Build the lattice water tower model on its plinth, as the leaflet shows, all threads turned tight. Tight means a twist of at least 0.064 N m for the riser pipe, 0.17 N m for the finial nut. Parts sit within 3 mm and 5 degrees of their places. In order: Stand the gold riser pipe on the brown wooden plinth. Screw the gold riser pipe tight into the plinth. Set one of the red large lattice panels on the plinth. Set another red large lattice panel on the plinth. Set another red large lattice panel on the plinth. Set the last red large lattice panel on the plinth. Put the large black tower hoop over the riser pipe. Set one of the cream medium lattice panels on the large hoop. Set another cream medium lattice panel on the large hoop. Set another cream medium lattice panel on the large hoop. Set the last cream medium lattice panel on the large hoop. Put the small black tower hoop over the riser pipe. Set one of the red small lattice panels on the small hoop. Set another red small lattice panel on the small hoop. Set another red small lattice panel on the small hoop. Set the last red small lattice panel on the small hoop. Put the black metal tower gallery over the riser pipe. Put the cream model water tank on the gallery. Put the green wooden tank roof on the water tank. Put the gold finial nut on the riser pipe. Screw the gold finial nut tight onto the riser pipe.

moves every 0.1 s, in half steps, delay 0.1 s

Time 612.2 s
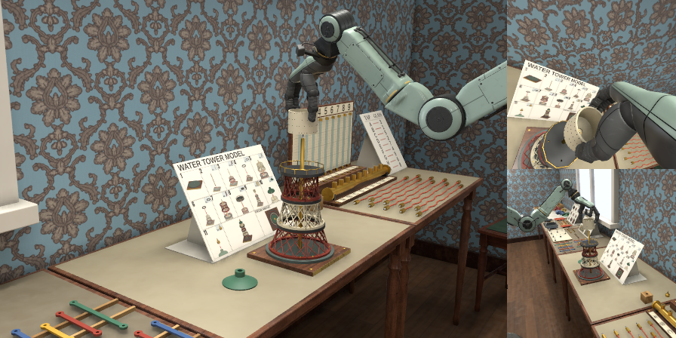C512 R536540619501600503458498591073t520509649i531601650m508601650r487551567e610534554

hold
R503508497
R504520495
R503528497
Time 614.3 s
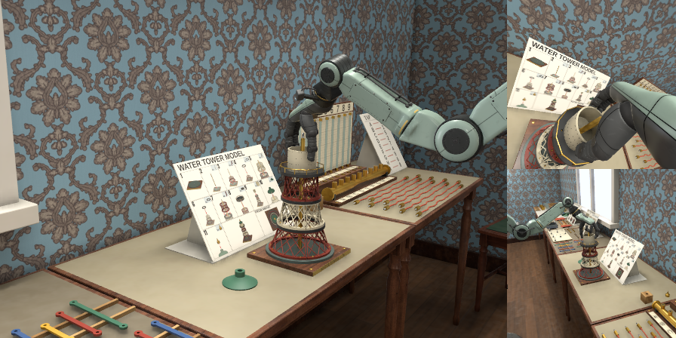C512 R536567619501600503458498591073t520509649i531601650m508601650r487551567e618546549

hold
hold
R501498498
R501484498
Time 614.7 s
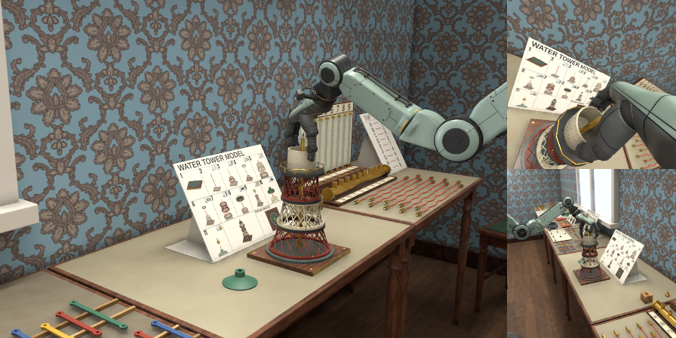C512 R536567619501600502458498591073t520509649i531601650m508602650r487551567e618546549

R498472499
R498464499
R501464498
R501464498
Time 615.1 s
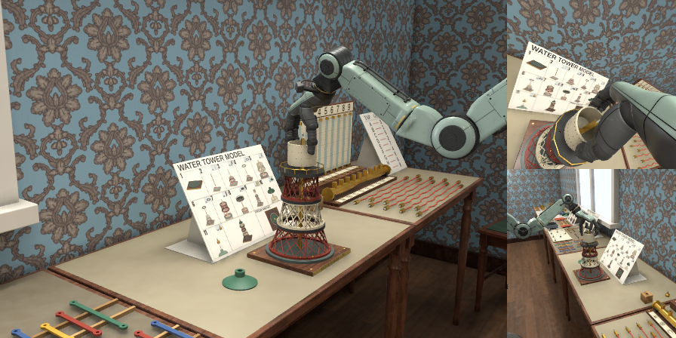C512 R536562619501600502458499591073t520509649i532601650m508602650r487551567e617544550

R500466500
R500466500
R501466498
R501466498
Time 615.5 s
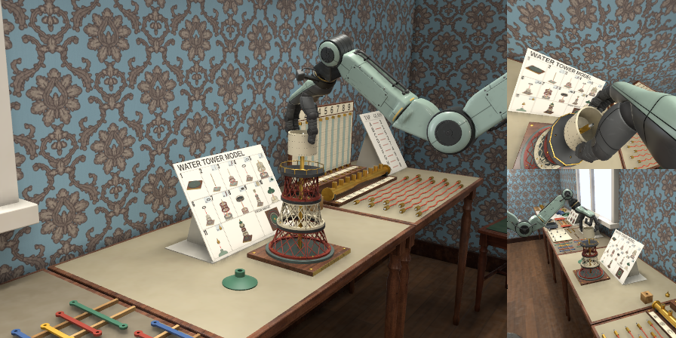C512 R536554619501600502458499591073t520509649i532601650m508602650r487551567e615541551

R500466500
R500466500
R500466500
R501468498
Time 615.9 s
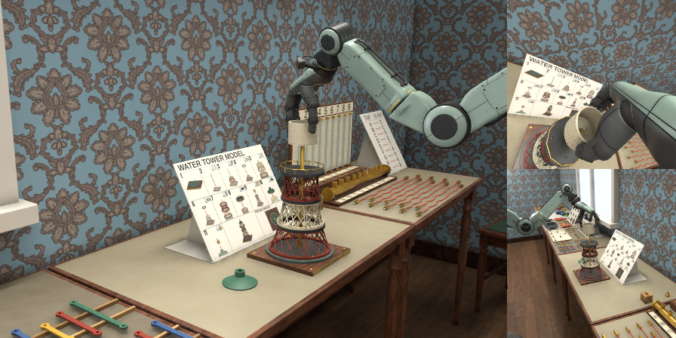C512 R536547619502600502458499591073t520509649i532601650m508602650r487551567e612538553

R500468500
R500470500
R500482500
hold
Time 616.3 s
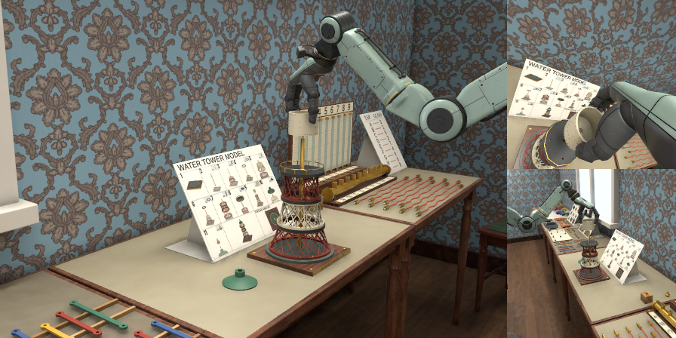C512 R536542619501600502458499591073t520509649i532601650m508602650r487551567e610535554

hold
R502508501
R503518503502500501500
R502528501t502520499i498490499
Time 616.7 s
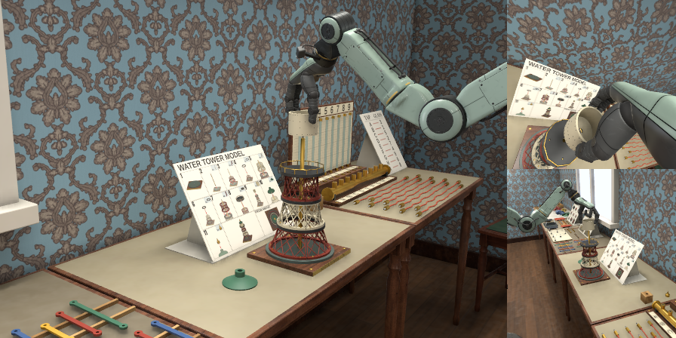C512 R536542619502600502458499591073t520509649i532601650m508602650r487551567e610535554

R500534500
R500538500
R500536500
R501536498
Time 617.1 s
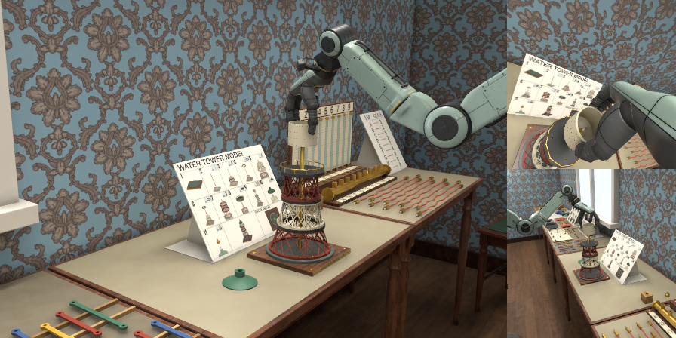C512 R536550619501600502458498591073t520509649i531601650m508602650r487551567e613539553

R501536498
R500536500
R500538500
R500536500
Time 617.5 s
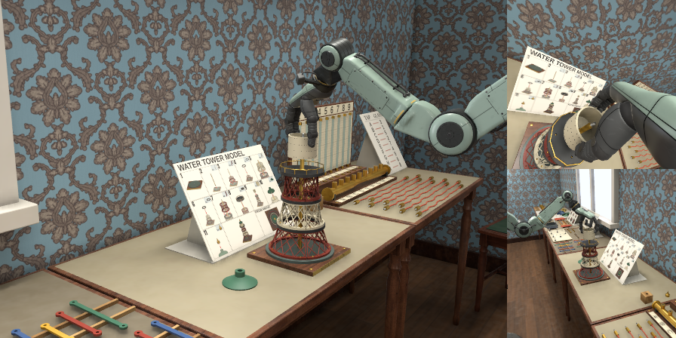C512 R536559619501600502458498591073t521509649i531601650m508602650r487551567e615542551

R500536500
R501534498
R501528498
R500514500
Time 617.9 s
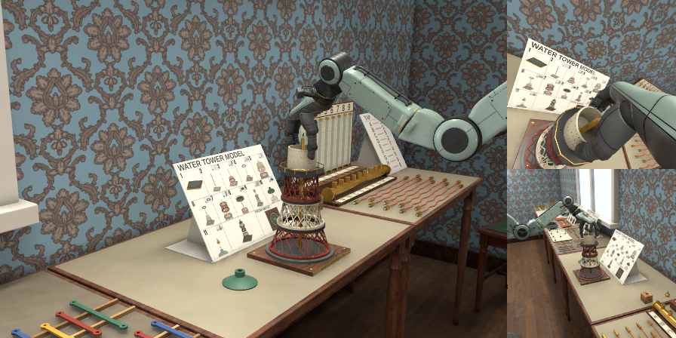C512 R536566619501600502458498591073t521509649i531601650m508602650r487551567e618545549

Rt500520499
hold
hold
R500508500
R502510501
